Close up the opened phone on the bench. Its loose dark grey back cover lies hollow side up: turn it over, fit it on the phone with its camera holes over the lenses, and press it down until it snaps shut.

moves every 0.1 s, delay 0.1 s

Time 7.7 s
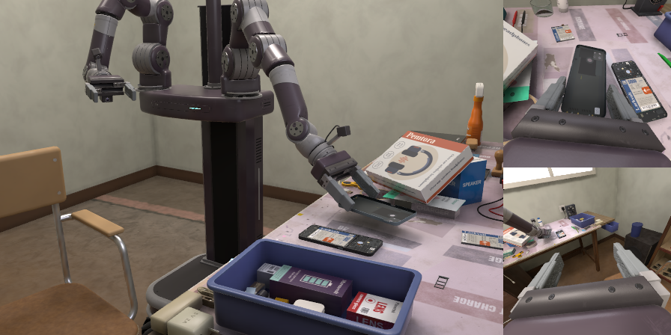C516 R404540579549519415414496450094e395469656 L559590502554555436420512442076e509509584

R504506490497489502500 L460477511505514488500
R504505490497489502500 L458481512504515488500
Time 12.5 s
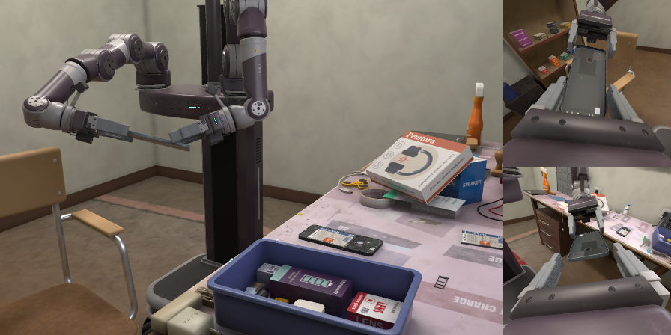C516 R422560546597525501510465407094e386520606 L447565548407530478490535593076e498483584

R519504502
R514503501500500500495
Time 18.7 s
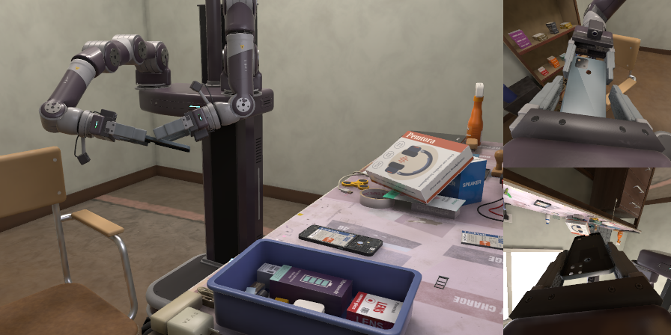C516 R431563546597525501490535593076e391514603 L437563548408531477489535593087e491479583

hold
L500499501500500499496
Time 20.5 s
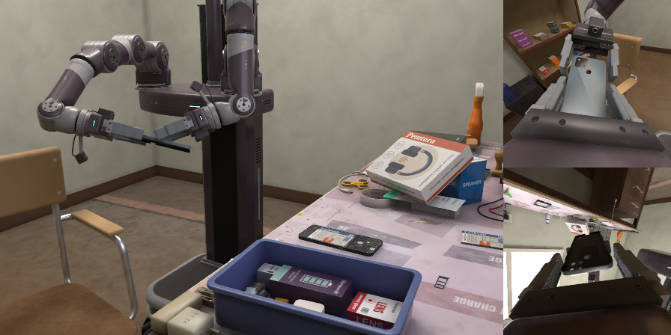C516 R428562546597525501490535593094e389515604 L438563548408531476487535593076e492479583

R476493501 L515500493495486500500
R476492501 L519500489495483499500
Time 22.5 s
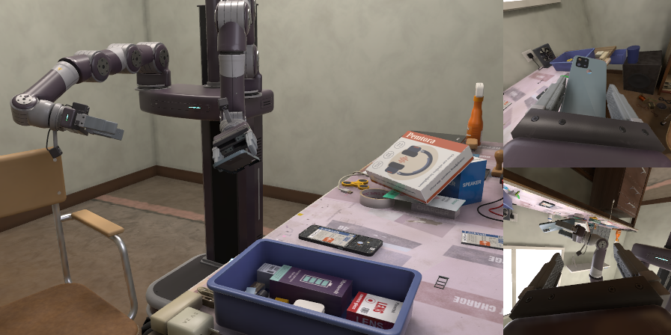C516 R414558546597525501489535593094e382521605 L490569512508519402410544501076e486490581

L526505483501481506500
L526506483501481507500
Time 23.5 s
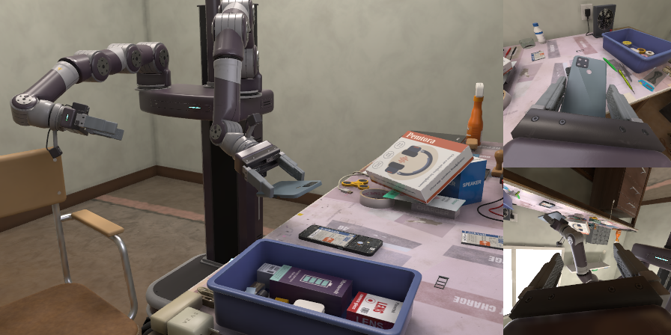C516 R414558546597525501489535593094e382521605 L519579493560535428421521443076e486498568

L520515486501485513500
L518518487501485514500
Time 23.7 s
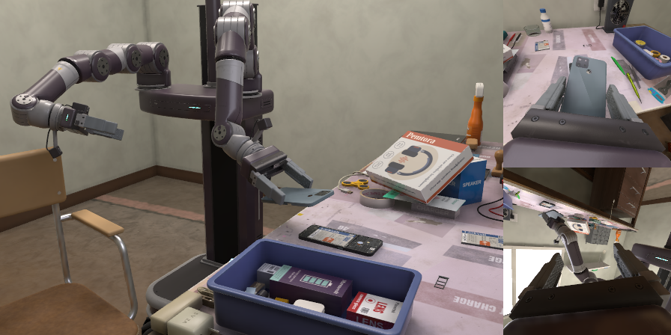C516 R414558546597525501489535593094e382521605 L523582489565541436426515434076e487501565

L515518489500487513500
L511516492500490510500
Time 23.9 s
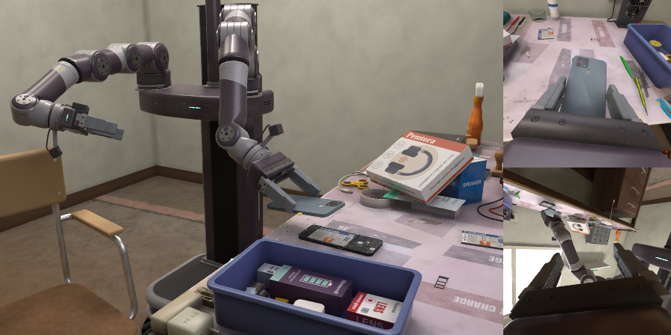C516 R414558546597525501489535593094e382521605 L528586486568548445433508426076e489504561

L507513495500493507500
L504510498499495505500
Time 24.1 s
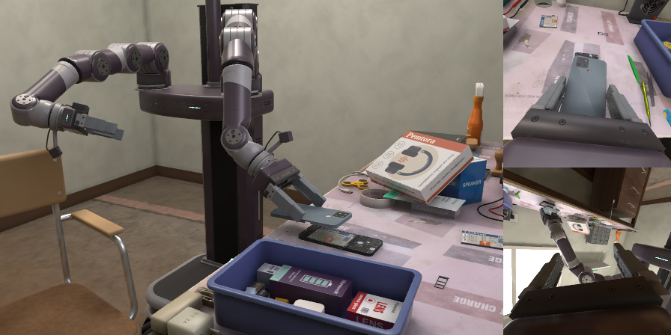C516 R414558546597525501489535593094e382521605 L531590484568554450439504421076e491507559

L501505500499498503500
L500501501500499502500
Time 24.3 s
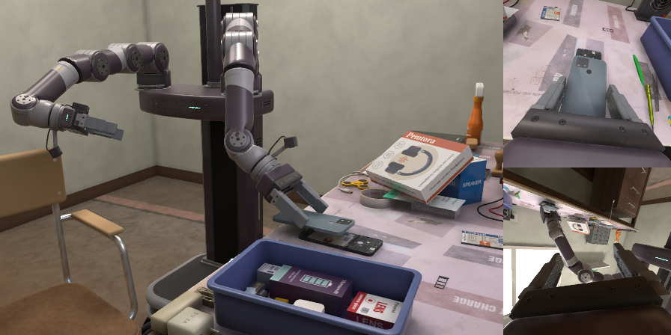C516 R414558546597525501489535593094e382521605 L532593483568556453443501418076e491509558

hold
hold
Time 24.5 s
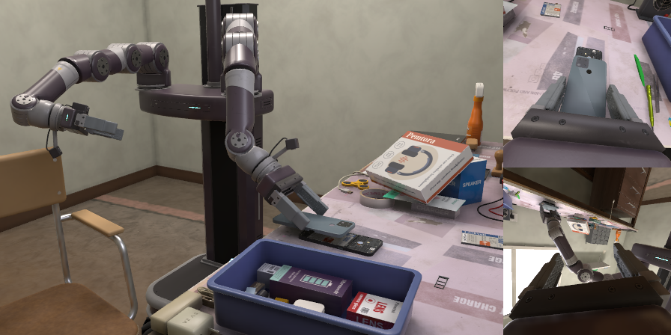C516 R414558546597525501489535593094e382521605 L532594483567557454443500418076e492509558

L507498497498500500500
L515498493497500501500
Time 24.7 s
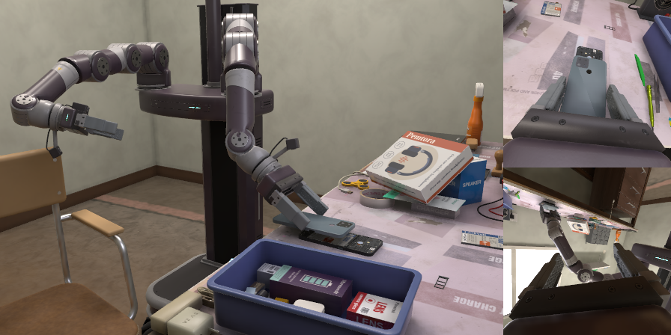C516 R414558546597525501489535593094e382521605 L532594483567558454443500418076e492509558

L522500490495499502500
L525500488494499502500
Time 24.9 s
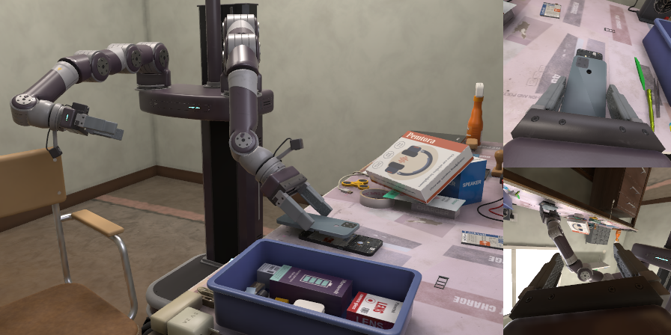C516 R414558546597525501489535593094e382521605 L535594482567557453443498418076e494510557

L521502490495499501500
L515502493
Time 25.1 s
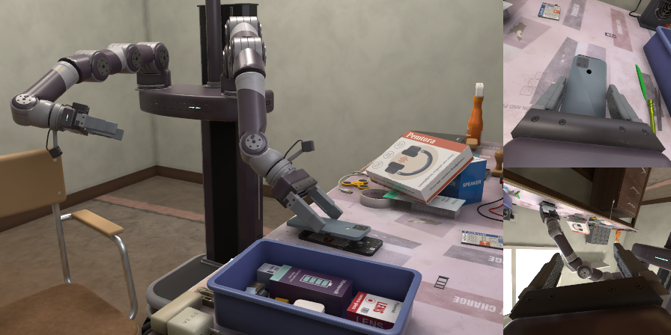C516 R414558546597525501489535593094e382521605 L540594479567556451444494417076e497513557

L507503497498500500500
L502504500
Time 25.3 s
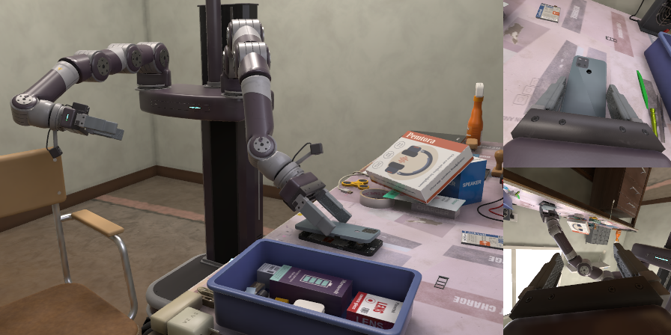C516 R414558546597525501489535593094e382521605 L544595477567556450445492417076e499516556

L500503501
L500502500
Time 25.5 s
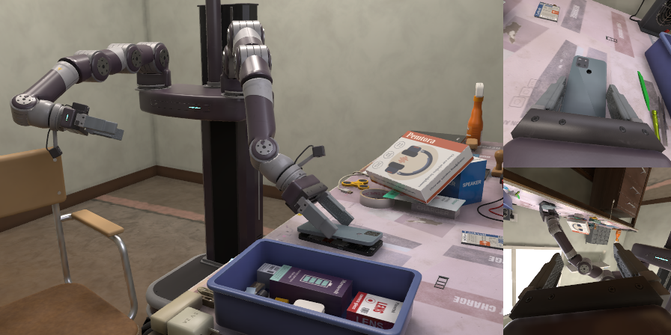C516 R414558546597525501489535593094e382521605 L545596476567555450445491417076e499517556

L500500499
L500499499
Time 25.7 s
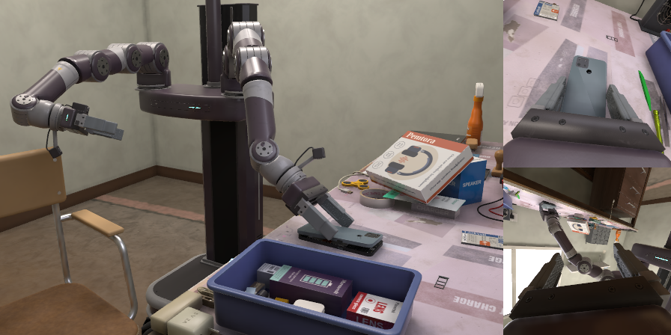C516 R414558546597525501489535593094e382521605 L545597476567555450445491417076e499518556

L500499499
L500499498501500500500
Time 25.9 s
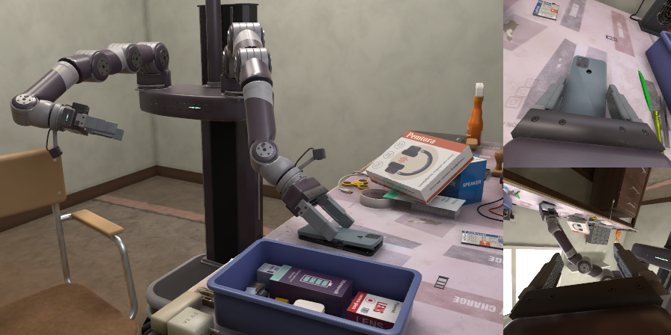C516 R414558546597525501489535593094e382521605 L545597476567555450445491417076e500519556

L500499498502500500500
L500500499502501500500
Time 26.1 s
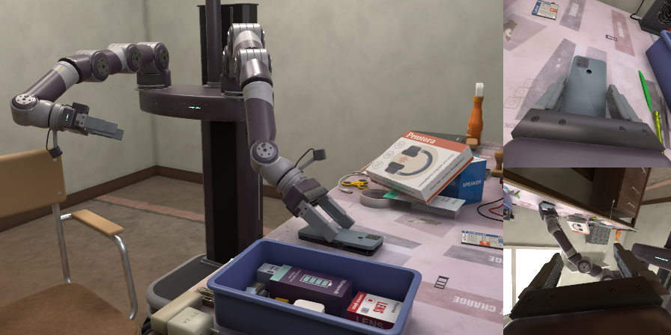C516 R414558546597525501489535593094e382521605 L545598475567555450445492417076e500519555

L500500499503501499500
L500500500503500499500
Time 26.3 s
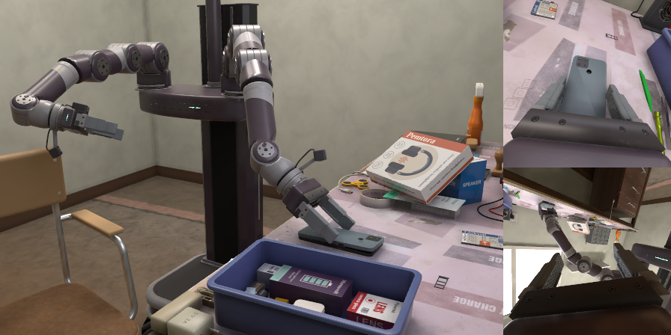C516 R414558546597525501489535593094e382521605 L545598474566556451445493417076e500520555

L500501500503500499500
L499501500503500500500
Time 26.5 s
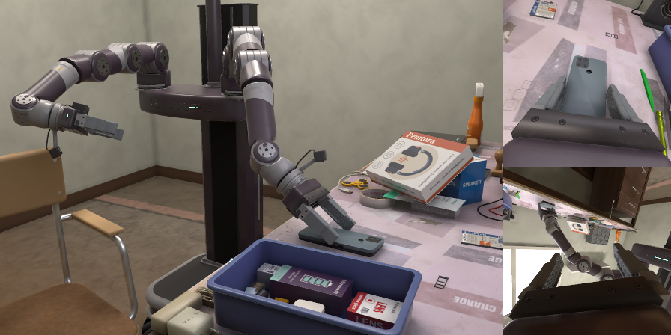C516 R414558546597525501489535593094e382521605 L545598474567557453445496417076e500520554

L499500500503500500500
L500499500
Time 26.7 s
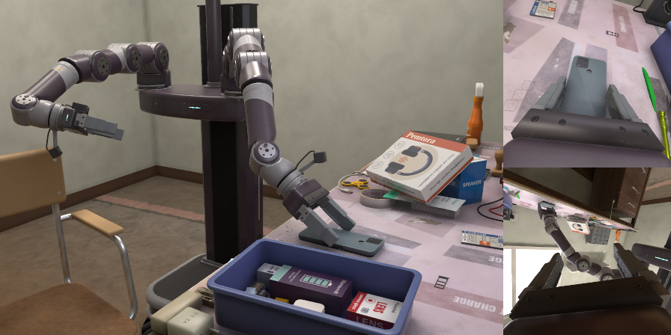C516 R414558546597525501489535593094e382521605 L545599474567558454445498417076e499521554

L500500501
L500499501500500500511
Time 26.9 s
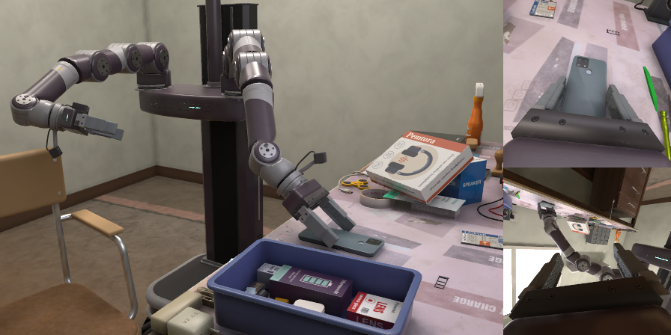C516 R414558546597525501489535593094e382521605 L545599474567559455445500417076e499521553

hold
hold
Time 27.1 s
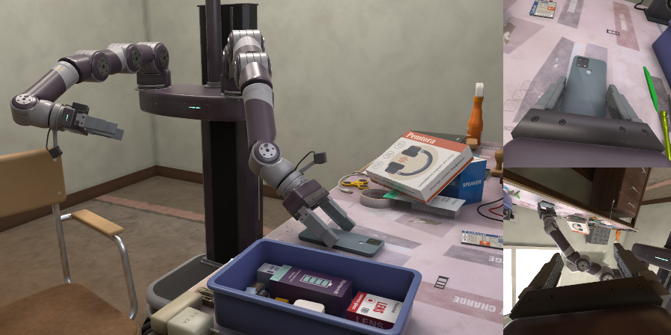C516 R414558546597525501489535593094e382521605 L545599474567559455445500417084e499521553

hold
hold
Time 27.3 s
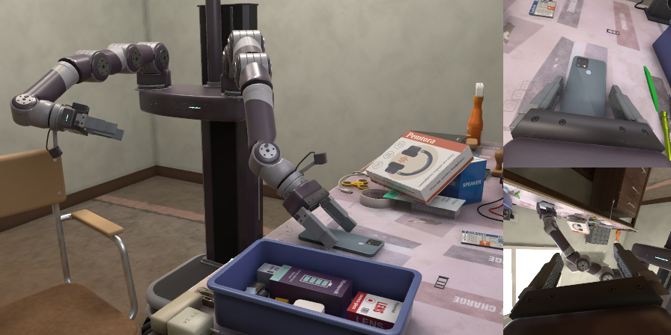C516 R414558546597525501489535593094e382521605 L545599473567559455445500417087e499522553

L499495502
L499492502500500500496
L500492502
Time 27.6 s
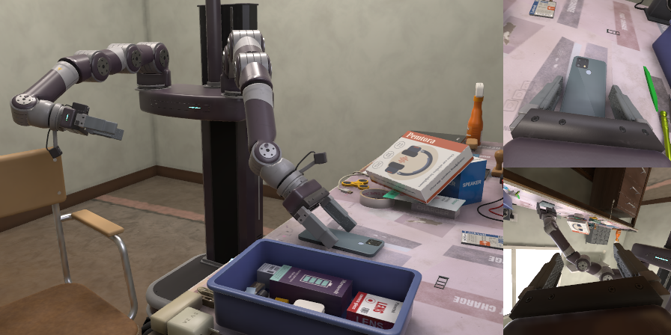C516 R414558546597525501489535593094e382521605 L545599473567559455445500417087e499521553

L500494502500500500496
L501495501500500500496
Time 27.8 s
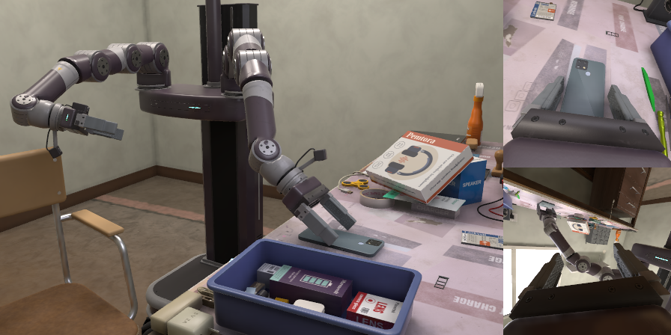C516 R414558546597525502489535593094e382521605 L545597474567559455445500417083e499519553

L501497500500500500496
L501499500499500500496
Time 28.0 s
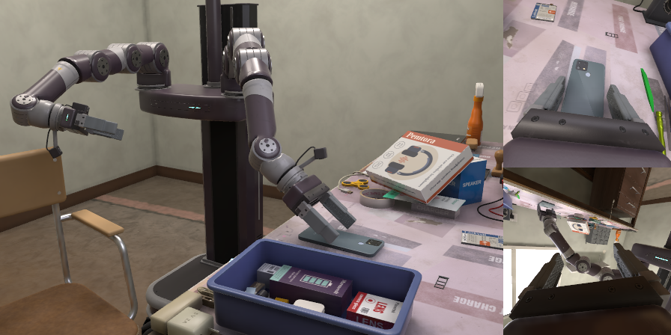C516 R414558546597525502489535593094e382521605 L545597474567559455445500417079e499519553

L500499501499500500496
L500498502500500500496
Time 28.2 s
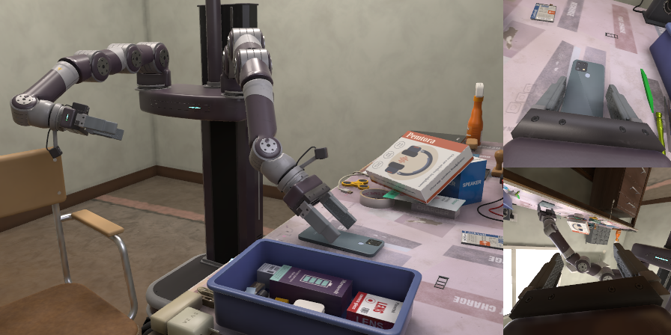C516 R414558546597525501489535593094e382521605 L545597473567559455445500417075e500519553

L500498502500500499496
L500498501500500500496
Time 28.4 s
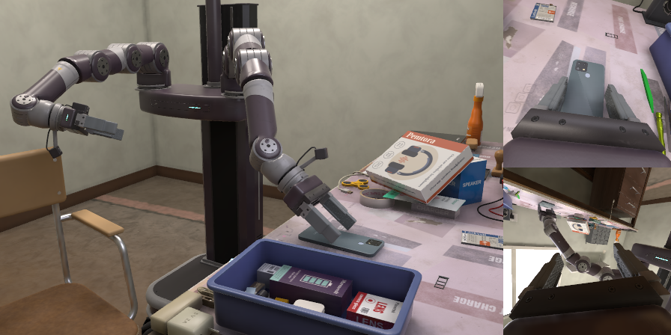C516 R414558546597525501489535593094e382521605 L545597473567559455445500417071e500519553

L499499501500500500496
L500498502500500500496
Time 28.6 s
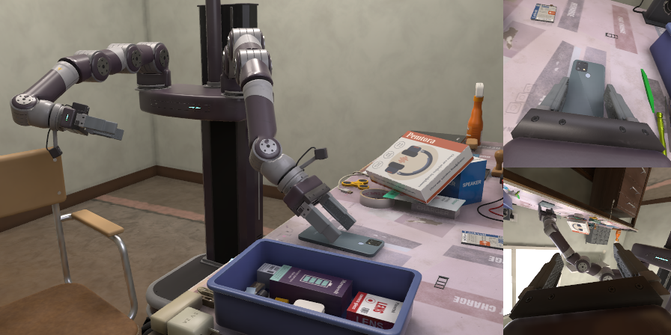C516 R414558546597525501489535593094e382521605 L545597473567559455444500417067e500519553

L500498502500500500496
L500498501500500500496
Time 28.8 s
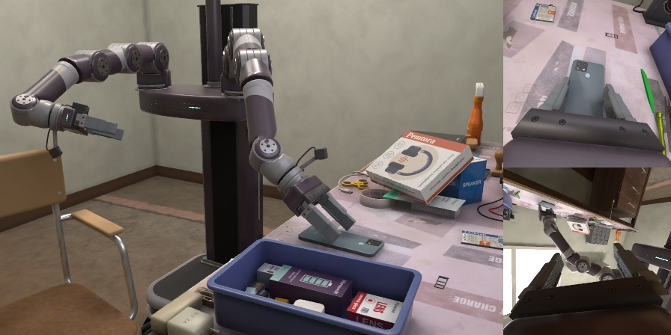C516 R414558546597525501489535593094e382521605 L545597473567559455445500417063e500519553

L500499501500500500496
L500499502499500500496
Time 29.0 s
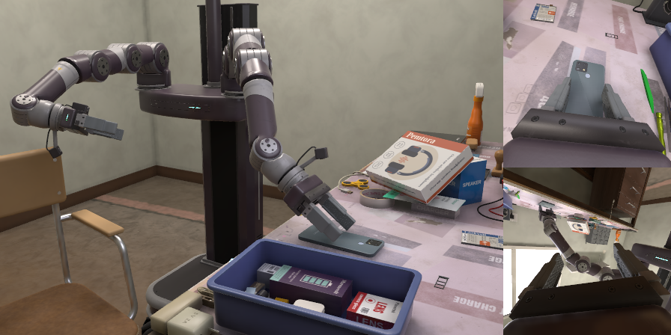C516 R414558546597525501489535593094e382521605 L545597473567559455445500417059e500519553

L499498502499500500496
L499498502500500500496
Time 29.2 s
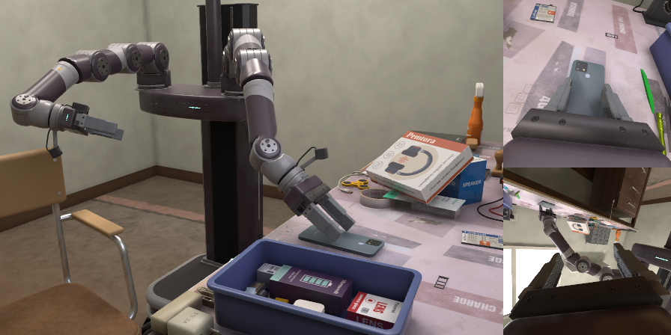C516 R414558546597525501489535593094e382521605 L545597473567559455445500417055e500519553

L500498501500500500496
L500498501500500500496
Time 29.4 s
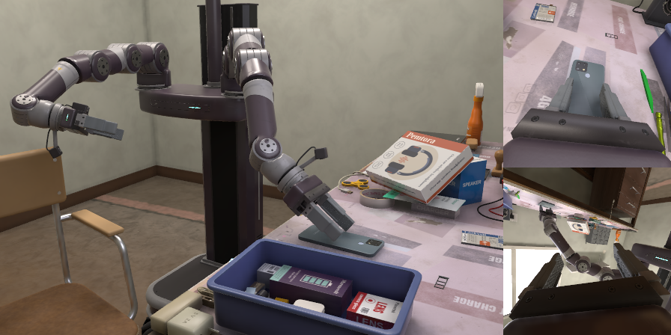C516 R414558546597525501489535593094e382521605 L545597473567559455445500417051e500519553

L500498501500500500496
L500498502500500500496
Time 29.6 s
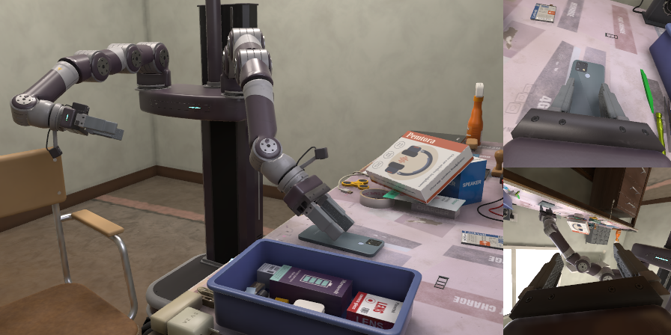C516 R414558546597525501489535593094e382521605 L545597473567559455445500417047e500519553

L500499502500500500492
L499500502
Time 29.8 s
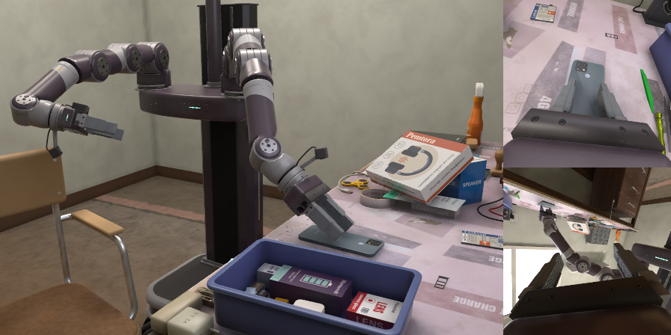C516 R414558546597525501489535593094e382521605 L545597473567559455445500417043e500519553

L499502501
L500504501
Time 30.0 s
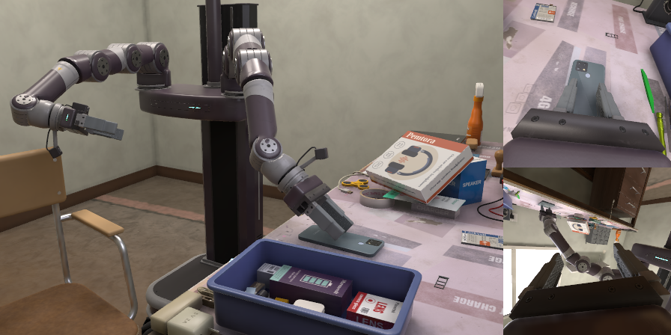C516 R414558546597525501489535593094e382521605 L545597473567559455445500417037e500519553

L500504502
L500504502
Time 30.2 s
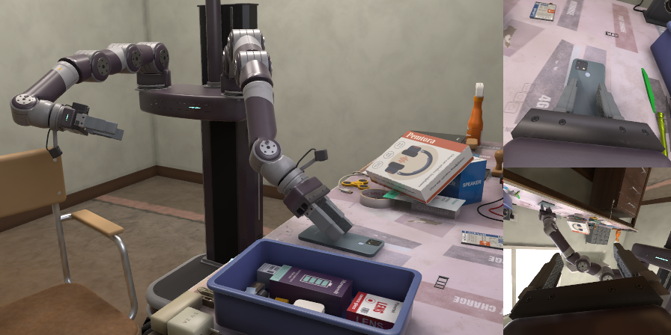C516 R414558546597525501489535593094e382521605 L545598473567559455445500417037e500521553

L500507502
L500509502
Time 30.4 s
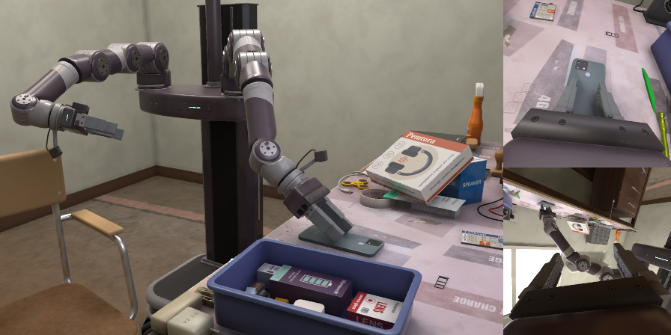C516 R414558546597525501489535593094e382521605 L545598473568558455445500417037e500521553

L500512503
L500514503
